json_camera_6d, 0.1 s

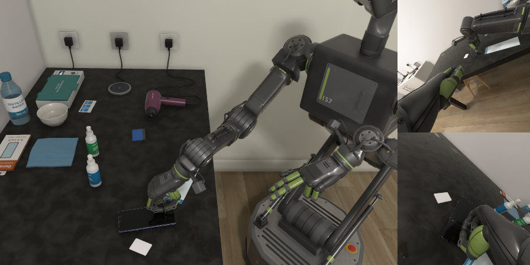R -105 230 990, -3 81 59, -98 9 -17, 0, tips 18 38 107, 19 52 108, 6 45 62, -10 43 56, -22 42 51. L 279 169 913, -18 78 60, 93 -6 35, 30, tips 55 -104 74, 27 -143 97, 5 -154 102, -10 -38 59, -24 -37 55. Camera 811, 3 -79 -61
{"right": {"position": [-0.105, 0.230, 0.990], "rotation": [0.190, 0.583, -0.790, -0.981, 0.087, -0.172], "gripper": 0.000, "thumb": [0.018, 0.038, 0.107], "index": [0.019, 0.052, 0.108], "middle": [0.006, 0.045, 0.062], "ring": [-0.010, 0.043, 0.056], "little": [-0.022, 0.042, 0.051]}, "left": {"position": [0.279, 0.169, 0.913], "rotation": [-0.314, -0.618, 0.721, 0.933, -0.061, 0.355], "gripper": 0.030, "thumb": [0.055, -0.104, 0.074], "index": [0.027, -0.143, 0.097], "middle": [0.005, -0.154, 0.102], "ring": [-0.010, -0.038, 0.059], "little": [-0.024, -0.037, 0.055]}}

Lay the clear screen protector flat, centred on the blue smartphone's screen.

{"right": {"position": [-0.104, 0.232, 0.992], "rotation": [0.190, 0.583, -0.790, -0.981, 0.086, -0.172], "gripper": 0.011, "thumb": [0.018, 0.027, 0.108], "index": [0.017, 0.064, 0.108], "middle": [0.006, 0.044, 0.068], "ring": [-0.010, 0.041, 0.060], "little": [-0.021, 0.040, 0.054]}, "left": {"position": [0.279, 0.169, 0.913], "rotation": [-0.314, -0.618, 0.721, 0.933, -0.061, 0.355], "gripper": 0.030, "thumb": [0.055, -0.104, 0.075], "index": [0.027, -0.143, 0.097], "middle": [0.004, -0.154, 0.102], "ring": [-0.010, -0.038, 0.059], "little": [-0.024, -0.036, 0.055]}}
